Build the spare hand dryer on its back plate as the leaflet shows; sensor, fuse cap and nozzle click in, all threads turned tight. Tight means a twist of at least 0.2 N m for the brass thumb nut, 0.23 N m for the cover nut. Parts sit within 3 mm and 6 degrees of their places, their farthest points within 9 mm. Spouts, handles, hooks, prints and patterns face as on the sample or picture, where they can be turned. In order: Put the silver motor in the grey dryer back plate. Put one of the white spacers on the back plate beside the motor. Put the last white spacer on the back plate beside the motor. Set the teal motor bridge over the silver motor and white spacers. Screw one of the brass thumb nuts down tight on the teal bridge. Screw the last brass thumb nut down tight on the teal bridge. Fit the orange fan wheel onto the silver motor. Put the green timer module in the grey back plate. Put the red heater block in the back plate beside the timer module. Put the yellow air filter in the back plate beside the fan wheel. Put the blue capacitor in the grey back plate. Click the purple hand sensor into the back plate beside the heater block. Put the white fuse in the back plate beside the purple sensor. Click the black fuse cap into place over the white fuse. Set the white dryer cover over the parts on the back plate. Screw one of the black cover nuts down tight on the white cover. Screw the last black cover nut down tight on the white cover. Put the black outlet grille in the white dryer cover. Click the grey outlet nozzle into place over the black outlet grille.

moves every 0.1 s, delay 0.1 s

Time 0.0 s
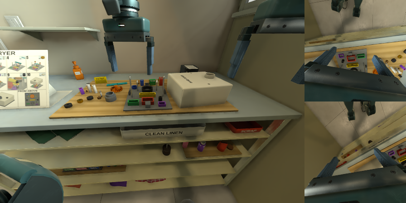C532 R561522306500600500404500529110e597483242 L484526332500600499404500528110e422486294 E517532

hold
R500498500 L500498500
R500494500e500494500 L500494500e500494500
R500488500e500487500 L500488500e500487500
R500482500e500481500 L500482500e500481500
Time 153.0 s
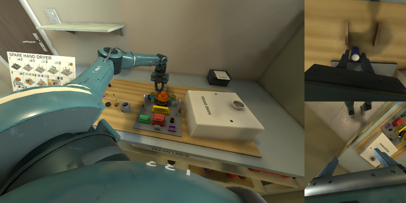C543 R588517275500600500425500566110e594480202 L512614400500600499593500464026e459542350 E542543

hold
hold
L498490498
L494480495
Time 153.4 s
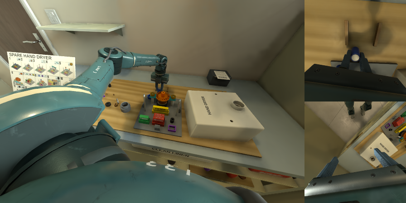C543 R588517275500600500425500566110e594480202 L511613400500600499593500464025e459541350 E542543

L484474485e471482497
L474476476
L469483472
L471492474
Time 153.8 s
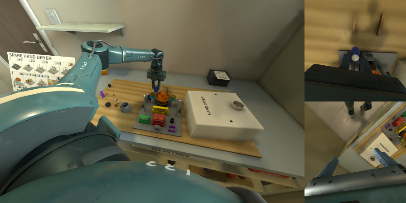C543 R588518275500600500425500566110e594480202 L502604391500600500593500464025e443535348 E542543

L478499480
L485502486
L493504492
L497506497
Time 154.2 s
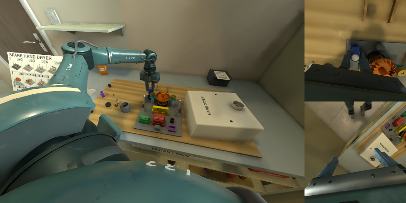C543 R588518275500600500425500566110e594480202 L496605385500600499593500464025e434536345 E542543

hold
L500502501
hold
hold
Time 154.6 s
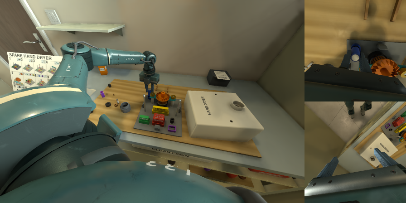C543 R588518275500600500425500566110e594480202 L495606385500600499593500464025e434536345 E542543

hold
L501501499
L502503499
L502505499
L501507500
L500511500
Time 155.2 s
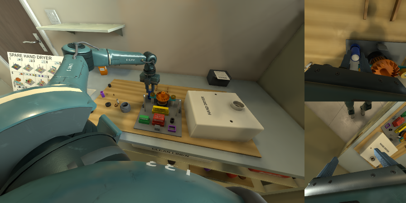C543 R588518275500600500425500566110e594480202 L496607384500600499593500464025e435537345 E542543

L499514500
L500516500
L500515500
L500513500
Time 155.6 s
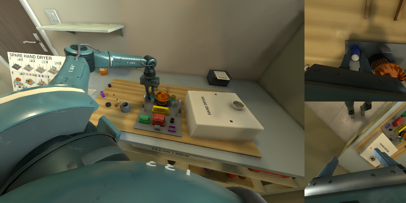C543 R588518275500600500425500566110e594480202 L496612385500600499593500464025e435538346 E542543

L500516500
L500517500
L500516500
L500509501
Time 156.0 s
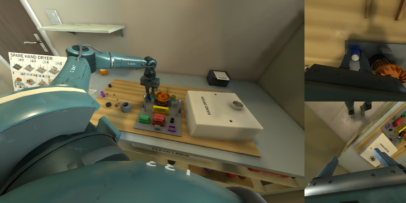C543 R588518275500600500425500566110e594480203 L496612385500600499593500464025e436539347 E542543

L500503501
L500501500
hold
hold
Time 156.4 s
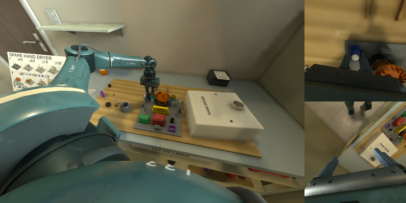C543 R588518275500600500425500566110e594480202 L496612384500600499593500464025e435538345 E542543

hold
L500501501500500500511
hold
hold
hold
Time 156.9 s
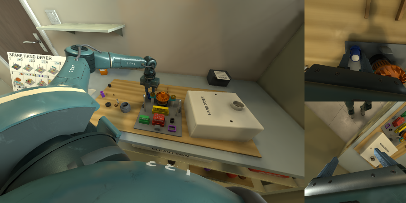C543 R588518275500600500425500566110e594480202 L496612385500600499593500464036e435539345 E542543

L500498500
L500487500
L497475500500501500500e494490497
L481471502500506500500
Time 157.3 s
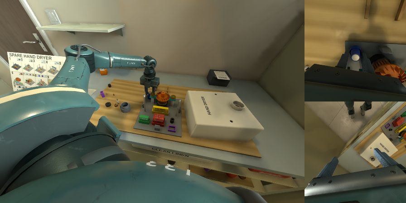C543 R588518275500600500425500566110e594480202 L496609385500600499593500464036e434537345 E542543

L462475503500511500509
L449485504500514500500
L445494505500514500500
L444500506500514501500
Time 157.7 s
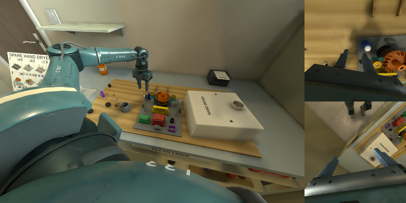C543 R588518275500600500425500566110e594480202 L480600386501600500586499449045e420538338 E542543

L444503505500514501500
L443504505500514501500
L443504505500514500500
L444504505500514501500
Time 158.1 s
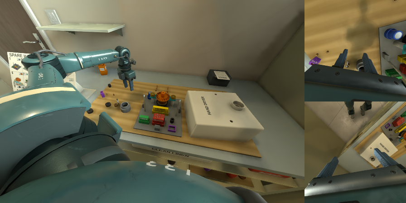C543 R588518275499600500425500566110e594480202 L456601388500600500574500433045e408542328 E542543

L444504505500515501500
L444504505500515501500
L444505505500514500500e488508484
L447505505500513500500e490508487
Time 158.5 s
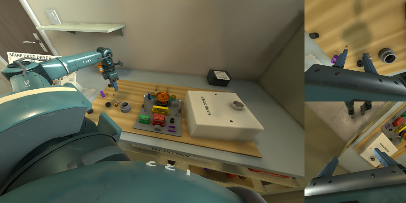C543 R588518275500600500425500566110e594480202 L435603389500600499560500420045e402544322 E542543

L452506504500512501500e493506490
L463506503500510501500
L475506503500507500500
L487506502500504500500
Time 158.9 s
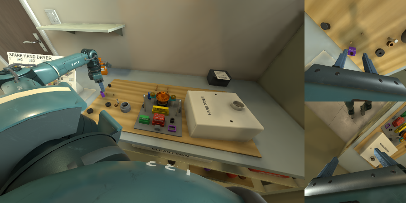C543 R588518275500600500425500566110e594480202 L415605391500600499546499411045e399546318 E542543

L494507501
hold
hold
L501500500
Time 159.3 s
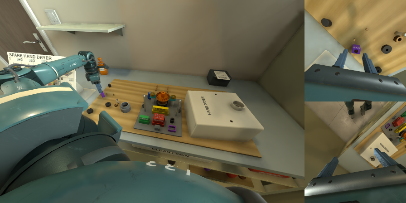C543 R588518275500600500425500566110e594480202 L411608391500600499543499410045e399546318 E542543

hold
hold
hold
L501504499500497500500
L502509498500495500500
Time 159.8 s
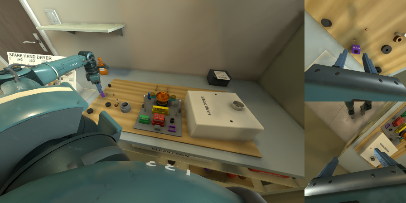C543 R588518275500600500425500566110e594480202 L411608391500600499543499410045e399546318 E542543

L502515498500496500500
L501517499
L500515500
L500510501500500500473
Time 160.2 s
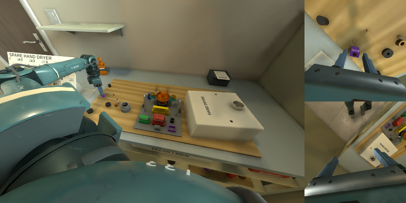C543 R588518275500600500425500566110e594480202 L412614391500600499547499412045e399546318 E542543

L500506500
L500503500
hold
hold
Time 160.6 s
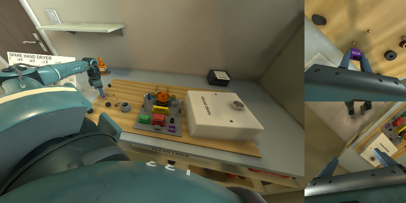C543 R588518275500600500425500566110e594480202 L412616391500600499547499412027e399546319 E542543

hold
L503489499500498500500
L507477496500496500500
L519469489500493500500
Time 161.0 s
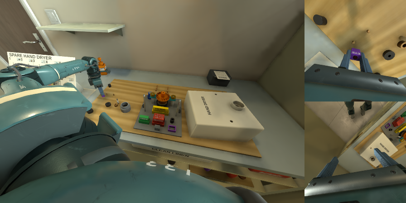C543 R588518275500600500425500566110e594480202 L413612390500600499550499413027e399546317 E542543

L530469481500491500500e493506489
L539476475500491500500e494508490
L544484473500491500500
L546490472500491500500
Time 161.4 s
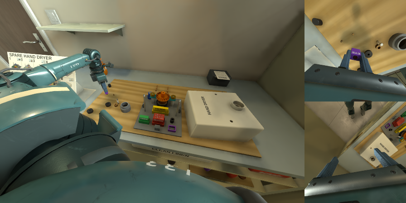C543 R588518275500600500425500566110e594480202 L429601381499600500560500420027e396549313 E542543

L546494472499490499500
L547495471499490499500
L547495471499491499500
L547495471500491499500
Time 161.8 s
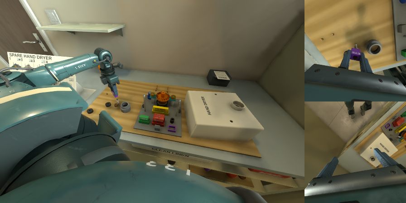C543 R588518275500600500425500566110e594480202 L448598369500600500571500429027e397547315 E542543

L547496472500491499500
L547495472499490500500
L547495472499490500500
L547495471500490499500
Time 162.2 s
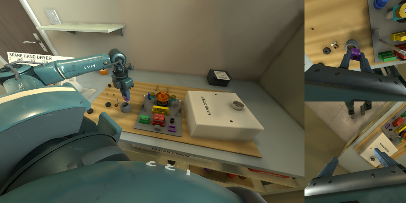C543 R588518275500600500425500566110e594480202 L468596357499600500580501440027e402544322 E542543

L547495471500491499500
L547495471499491499500
Re500500501 L546495472499490499500e533484527
L546495472500490499500
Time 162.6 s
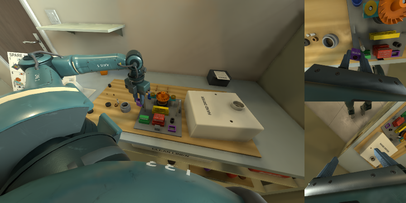C543 R588518275500600500425500566110e594480202 L488594345500600499587500451027e414539334 E542543

L547494471500490499500
L547496470499491500500
L547497471499491500500
L546502472499490499500e553486517
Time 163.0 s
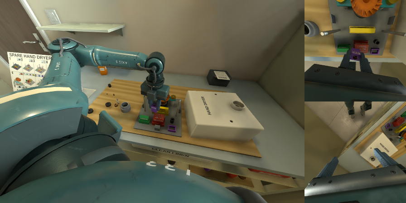C543 R588518275500600500425500566110e594480202 L507592333499600500593501464027e434531344 E542543

L545509472500490499500e553489514
L537520477500491499500e549498509
L528528483500492499500e538506506
L515527491499494499500
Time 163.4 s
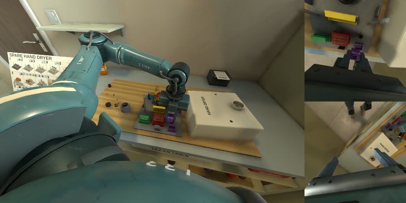C543 R588518275500600500425500566110e594480202 L523600324500600500597500476027e454530349 E542543

L507522496500496499500
L502515499500497500500
L500510500
L500505500500500500500
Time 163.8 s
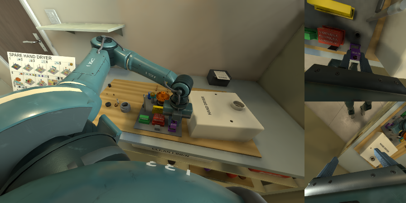C543 R588518275500600500425500566110e594480202 L525607322500600499598500481027e458533350 E542543

hold
hold
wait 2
L499501502
L498503503
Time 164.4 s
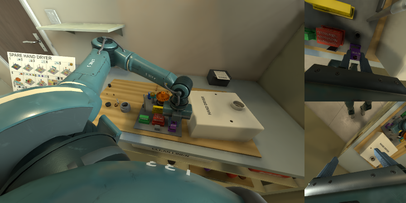C543 R588518275500600500425500566110e594480202 L525607322500600500598500481027e458533350 E542543

L499505502
L500507501
L500510500
L500513500
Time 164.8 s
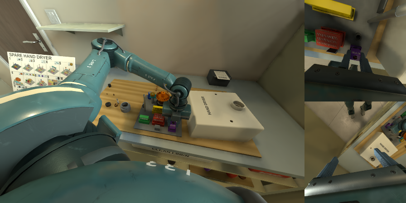C543 R588518275500600500425500566110e594480202 L525609323500600500598500480027e458534350 E542543

L500513500
L500512500
L500513500
L500516500
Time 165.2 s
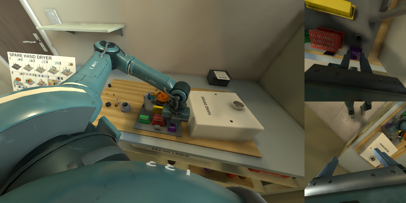C543 R588517275500600500425500566110e594480203 L525613324500600500598500481027e459536350 E542543

L499517500
L499516500
L499509500
L499502500
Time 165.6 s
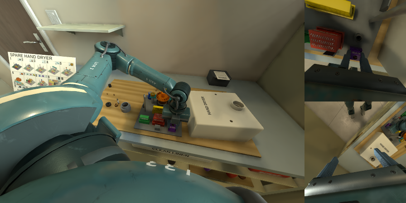C543 R588518275500600500425500566110e594480203 L525613324500600500598500481027e459536351 E542543

L500501500
L500500500
hold
hold
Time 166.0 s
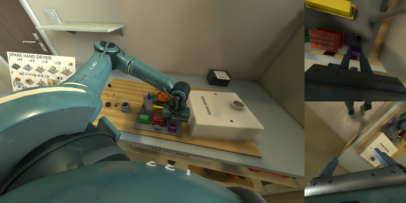C543 R588517275500600500425500566110e594480202 L525613323500600500598500481027e458536350 E542543

L500499500
hold
L500498500
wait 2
L500498500500500500510
hold
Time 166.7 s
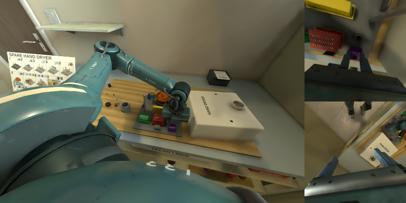C543 R588517275500600500425500566110e594480202 L525613323500600500598500481028e458536350 E542543

hold
hold
L499494500e497494500
L499482500e496488499
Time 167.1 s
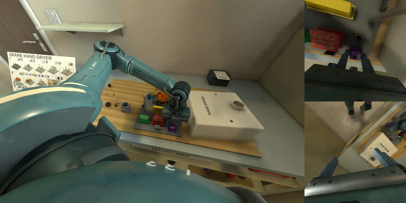C543 R588518275500600500425500566110e594480202 L525612323500600500598500481037e458535350 E542543

L500467500
L499454500500499500500
L494448504500498500491
L485451510500498500500
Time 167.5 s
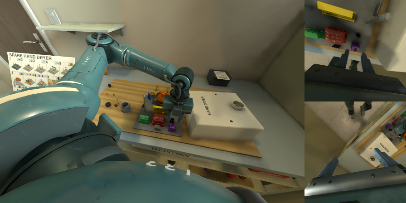C543 R588518275500600500425500566110e594480202 L524594324500600500598500482035e454528349 E542543

L473460517500498500500
L463472523500498500500
L457483527500497500500e449506486
L454491529e450512483
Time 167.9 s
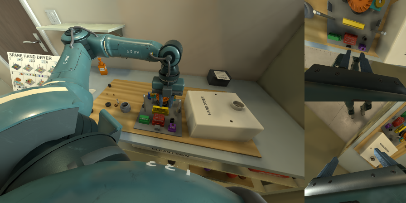C543 R588518275499600500425500566110e594480202 L512581331501600500599499485028e441526346 E542543

L453496529500498501500e452517481
L453499529500498501500e457520479
L453500530500498501500e460520477
L452500530500498501500e464519476
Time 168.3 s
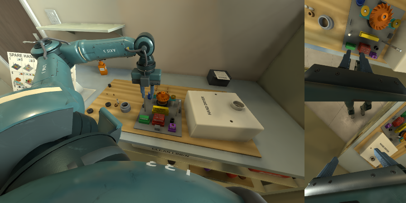C543 R588518275499600500425500566110e594480202 L490580344501600499599499488028e416535335 E542543

L452500530500497501500
L452500530
L453500530501498501500
L453501529501498501500
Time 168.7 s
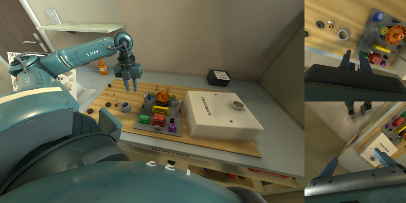C543 R588518275500600500425500566110e594480202 L470580357501600499600499491028e404543325 E542543

L453504529500498501500e486514482
L454508529500498500500e488514484
L458517527501498500500
L463529523501497501500
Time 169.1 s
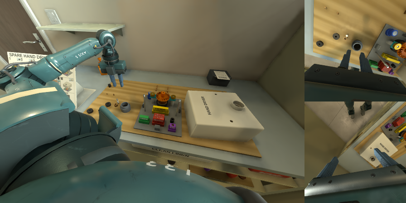C543 R588518275500600500425500566110e594480202 L450584368501600499600499494028e399548317 E542543

L474539517
L486544510500498501500
L495540504
L499530501501499500500e499503498
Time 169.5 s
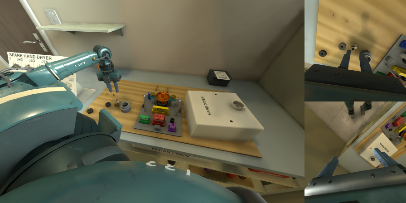C543 R588518275500600500425500566110e594480202 L443601373500600499600500497028e397548314 E542543

L500520500e500504499
L500512500
L500507500
hold
